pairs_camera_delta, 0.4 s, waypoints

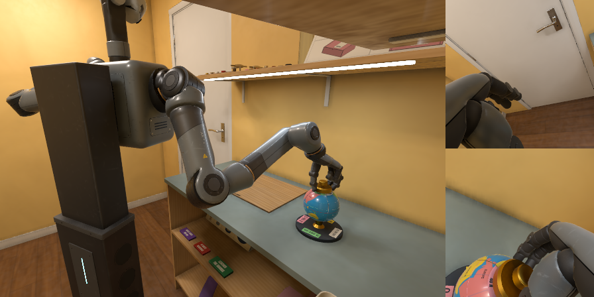R 352 131 771, 1 97 25, 97 -8 25, 50, tips 16 11 123, 26 78 125, 6 78 124, -13 42 57. L -567 -251 1230, 2 97 24, -41 23 -88, 96, tips 17 13 122, 29 -106 123, 6 -107 125, -18 -107 121. Base. Camera 495, -1 -97 -25

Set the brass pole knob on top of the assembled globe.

R: position x=+0 y=+2 z=+1 rotation rx=+0.1 ry=+2.8 rz=+0.7 grip=-14 thumb thumb_x=-1 thumb_y=+0 thumb_z=+0 index index_x=+0 index_y=-1 index_z=+0 middle middle_x=+0 middle_y=-1 middle_z=+0 ring ring_x=+0 ring_y=+0 ring_z=+0 | L: position x=+0 y=+0 z=+0 | base forward=+0 left=+0 turn_left=+0.0
